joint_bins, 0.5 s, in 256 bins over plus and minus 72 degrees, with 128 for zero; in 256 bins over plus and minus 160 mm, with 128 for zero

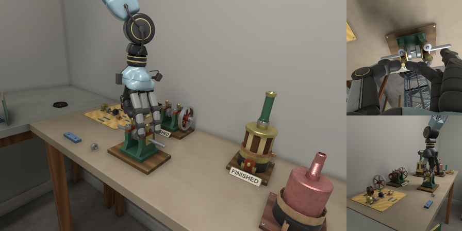R joints -23 34 -44 121 38 41 70, 584 -117 994, -2 3 -100, -45 -89 -2, 8, tips 0 -19 158, 30 95 177, 0 13 160, -30 95 176. Torso joints 567. Base. Camera 68 -464 1253, 87 35 -36, 40 -91 9

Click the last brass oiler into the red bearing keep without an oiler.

128 128 128 128 128 128 128 0 128 128 128 128 128 128 128 128 128 128 128 128 128 128 128 128
